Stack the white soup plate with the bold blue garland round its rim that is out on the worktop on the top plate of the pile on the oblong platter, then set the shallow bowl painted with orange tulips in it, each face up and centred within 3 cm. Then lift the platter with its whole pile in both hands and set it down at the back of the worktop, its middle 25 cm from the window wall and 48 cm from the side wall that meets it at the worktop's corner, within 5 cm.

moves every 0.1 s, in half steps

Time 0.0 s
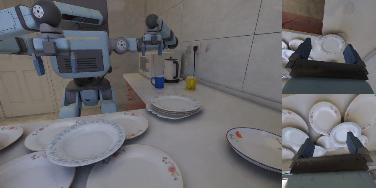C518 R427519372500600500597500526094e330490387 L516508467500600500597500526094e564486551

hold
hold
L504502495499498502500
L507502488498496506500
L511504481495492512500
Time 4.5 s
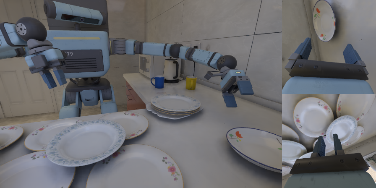C518 R427530367531595496595469511026e317502387 L590547371493567426506574566094e562502500

R499538483498516465500
R499538483500516466500
R500538482499516467500
R498538480499516467500
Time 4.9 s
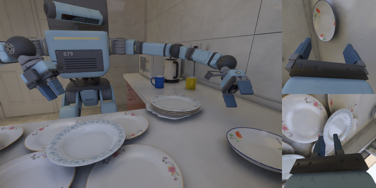C518 R427538363553584490584446500026e307514390 L590546371493567426506574566094e562502500

R497538482500516466500
R499538483498516465500 L500500500
R497536482497516466500
R497536482499516467500
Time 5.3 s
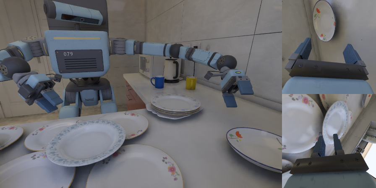C518 R426546359571567481567426492026e299526395 L590547371493567426506574566094e562502500

R498536480500516466500
R497536482499516467500
R496532483497516469500
R496524486498512475500
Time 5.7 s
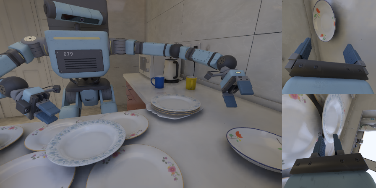C518 R426553355583549472546413486026e294539402 L590547371493567426506574566094e562502500

R498518490499508483500
R498508496499504492500
hold
R500500500
hold
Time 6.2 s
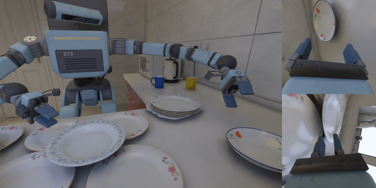C518 R425555354585544469541410485026e293543405 L590547371493567426506574566094e562502500

hold
hold
R508512496
R519526493
R526532491
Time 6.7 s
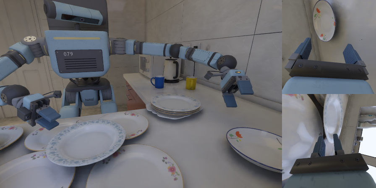C518 R426557354584544469541410485026e295544404 L590546372493567426506574566094e562502500

R526532488
R527526489
R527520489
R526514491
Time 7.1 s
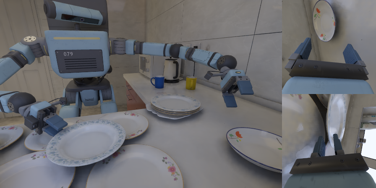C518 R433563351585544469541410485026e302546404 L590546371493567426506574566094e562502500

R522512492
R513506497
hold
R500500500
hold
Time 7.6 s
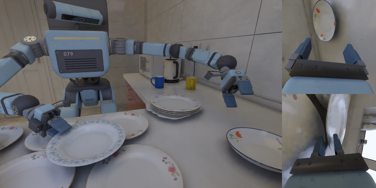C518 R436565350585544469541410485026e305546403 L590546371493567426506574566094e562502500

R500500500500500500474 L500500500500500500460
L500500500500500500460
L500500500500500500460
L500500500500500500460
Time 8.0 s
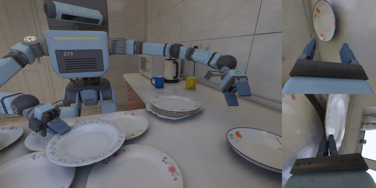C518 R436564350585543469541410486007e305546403 L590546371493567426506574566071e562502500

L500500500500500500460
L500502500500500500473
hold
hold
L500502497
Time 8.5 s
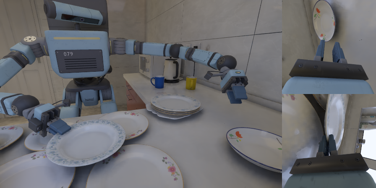C518 R436564350586541469539409486006e305547404 L590547372493567426506575566026e562502500

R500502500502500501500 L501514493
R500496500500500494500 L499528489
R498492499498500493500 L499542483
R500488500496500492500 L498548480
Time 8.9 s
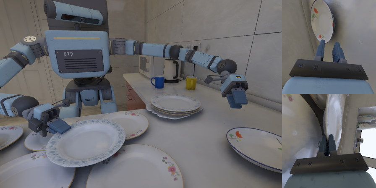C518 R437563350587537468535407487005e304548404 L590551370493567426506574566026e561505497

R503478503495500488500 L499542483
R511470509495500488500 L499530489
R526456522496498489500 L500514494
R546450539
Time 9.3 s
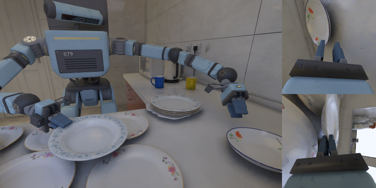C518 R439557352590530468528405490010e306549405 L590559366493567426506574566026e559509493

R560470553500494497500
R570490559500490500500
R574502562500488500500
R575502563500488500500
